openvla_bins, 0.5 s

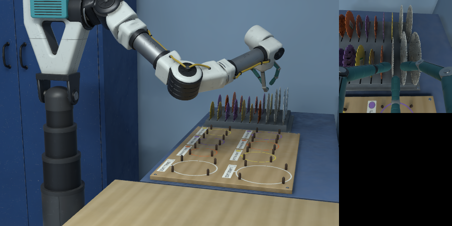R 386 -113 1955, 27 50 83, 75 44 -50, 19, tips 0 -15 200, 14 8 200, -14 8 200. Base. Camera 1300, 0 -98 -22

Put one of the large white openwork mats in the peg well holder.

168 155 131 123 88 69 27 128 128 128 128 128 128 128 128 128 128 128 128
